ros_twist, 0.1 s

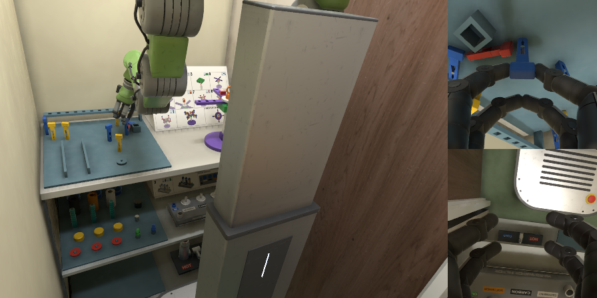R 215 -186 665, -21 0 -98, -17 99 3, 50, tips 18 -33 147, 18 33 147, -18 33 147, -18 -33 147. L 617 211 933, 16 22 -96, -80 60 0, 19, tips 19 17 146, 18 -18 146, -18 -5 141, -18 5 141. Base. Camera -535 403 1469, 74 -46 -49, -46 -88 13

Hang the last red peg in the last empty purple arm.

right_twist: {linear: {x: 0.000, y: 0.000, z: 0.000}, angular: {x: 0.00, y: 0.00, z: 0.00}}
right_gripper: {position: 0.050}
right_thumb: {thumb_x: 0.000, thumb_y: 0.000, thumb_z: 0.000}
right_index: {index_x: 0.000, index_y: 0.000, index_z: 0.000}
right_middle: {middle_x: 0.000, middle_y: 0.000, middle_z: 0.000}
right_ring: {ring_x: 0.000, ring_y: 0.000, ring_z: 0.000}
left_twist: {linear: {x: -0.067, y: -0.052, z: 0.046}, angular: {x: 0.00, y: 0.00, z: -0.17}}
left_gripper: {position: 0.004}
left_thumb: {thumb_x: 0.000, thumb_y: 0.000, thumb_z: 0.000}
left_index: {index_x: 0.000, index_y: 0.000, index_z: 0.000}
left_middle: {middle_x: 0.000, middle_y: 0.000, middle_z: 0.000}
left_ring: {ring_x: 0.000, ring_y: 0.000, ring_z: 0.000}
cmd_vel: {linear: {x: 0.000, y: 0.000}, angular: {z: 0.00}}
